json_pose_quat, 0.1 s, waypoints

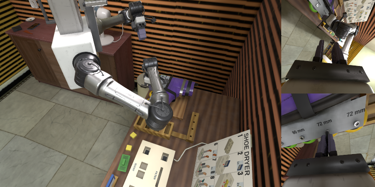R 378 -161 136, 7 -7 -100, -67 -74 0, 6. L 368 39 373, 4 -70 -71, 4 -71 70, 24. Base. Camera 150 -894 878, 14 68 -72, 97 -23 -3
{"right": {"position": [0.378, -0.161, 0.136], "rotation": [0.019, 0.932, -0.360, 0.045], "gripper": 0.006}, "left": {"position": [0.368, 0.039, 0.373], "rotation": [0.380, 0.924, 0.028, 0.013], "gripper": 0.024}, "base": [0.000, 0.000, 0.000]}

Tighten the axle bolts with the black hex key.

{"right": {"position": [0.379, -0.159, 0.134], "rotation": [0.019, 0.913, -0.404, 0.050], "gripper": 0.000}, "left": {"position": [0.368, 0.039, 0.374], "rotation": [0.381, 0.924, 0.031, 0.014]}, "base": [0.000, 0.000, -0.001]}
